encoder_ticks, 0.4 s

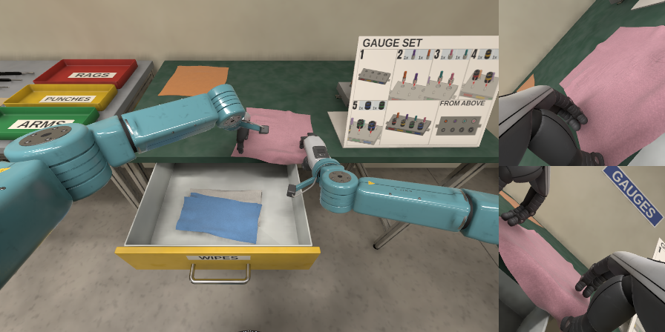R joints 68 41 -90 107 -14 -66 96, 608 -163 856, 57 0 -82, 82 0 57, 42, tips 15 18 124, 21 75 125, 4 75 125. L joints 85 10 -85 66 45 -63 56, 653 21 865, 1 0 -100, -99 14 -1, 46, tips 15 -16 124, 21 -77 125, 4 -77 125. Torso joints 260. Base. Head 0 49. Camera 165 0 1311, 66 0 -75, 0 -100 0
2822,2519,1029,3263,1886,1296,3136,42,15,18,124,21,75,125,4,75,125,3015,2162,1082,2802,2565,1332,2687,46,15,-16,124,21,-77,125,4,-77,125,260,0,0,2048,2048,2602

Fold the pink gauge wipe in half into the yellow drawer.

2822,2519,1029,3261,1886,1297,3135,42,15,18,124,21,74,125,4,75,125,3012,2158,1081,2791,2565,1338,2682,24,16,-35,121,21,-66,124,4,-71,124,259,0,0,2048,2048,2602
